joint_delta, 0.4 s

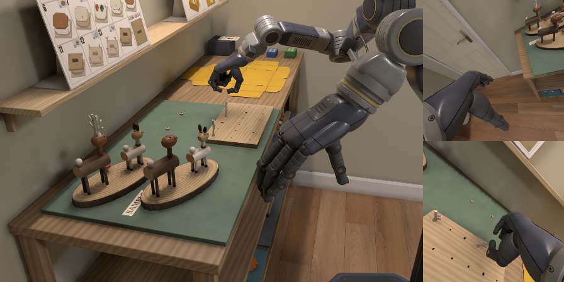R joints 77 57 -83 108 34 -72 39, 503 -338 103, 8 -1 -100, 97 -24 8, 5, tips 17 32 106, 18 62 108, 6 43 74, -10 40 66, -22 39 60. L joints 85 58 -48 123 60 -106 19, 374 380 234, 0 0 -100, -99 -17 0, 96, tips 15 12 123, 21 -106 124, 4 -106 125, -13 -107 122, -28 -104 102. Torso joints 560. Base. Camera 475 897 565, 5 -89 -45, -100 -4 -3

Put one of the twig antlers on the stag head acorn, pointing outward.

R528443444466434559497501t500500500i500500500m500500500r500500500l500500500 L501498499501499501499500 B500500500
